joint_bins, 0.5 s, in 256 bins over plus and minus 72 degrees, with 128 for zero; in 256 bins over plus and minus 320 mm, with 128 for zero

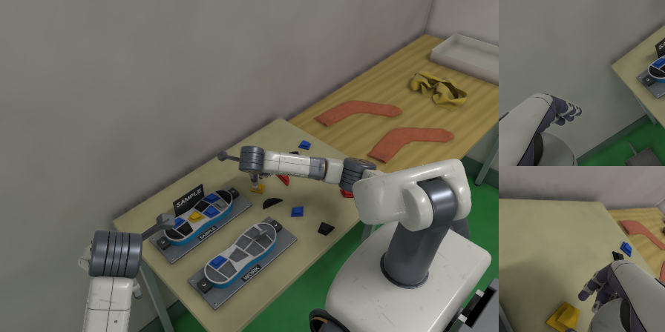R joints 62 24 -59 83 24 -113 97, 640 -214 37, -1 0 -100, 47 -88 0, 24, tips 15 20 124, 15 74 125, 6 43 74, -10 40 66, -21 39 60. L joints 98 78 -59 119 86 -95 40, 452 350 312, 0 0 -100, -100 0 0, 96, tips 15 12 123, 21 -106 124, 4 -106 125, -13 -107 122, -28 -104 102. Torso joints 657. Camera -57 443 1010, 55 -48 -68, -69 -73 -4

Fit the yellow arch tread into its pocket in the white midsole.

126 128 127 127 127 131 129 45 128 130 128 128 127 128 128 128 128 128 128 128 128 128 128 128 128 128 128 128 128 128 255 128 128 128 128 128 128 128 128 128 128 128 128 128 128 128 128
